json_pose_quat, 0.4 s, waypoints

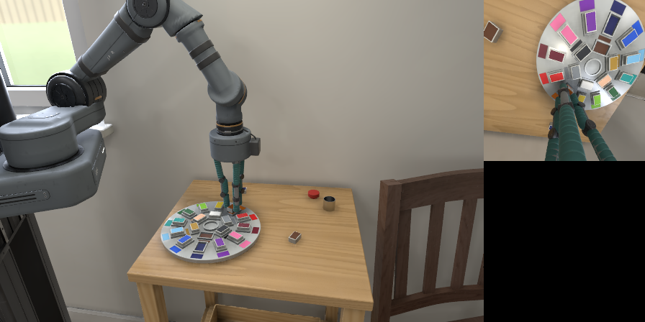R 465 -5 41, 0 0 -100, -83 -55 0, 23. Base. Camera 307 -753 500, 22 89 -41, 97 -26 -4
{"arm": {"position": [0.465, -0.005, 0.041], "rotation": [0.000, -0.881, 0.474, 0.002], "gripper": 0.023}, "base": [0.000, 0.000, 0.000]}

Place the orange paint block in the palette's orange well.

{"arm": {"position": [0.464, -0.005, 0.032], "rotation": [0.000, -0.878, 0.480, 0.003], "gripper": 0.038}}
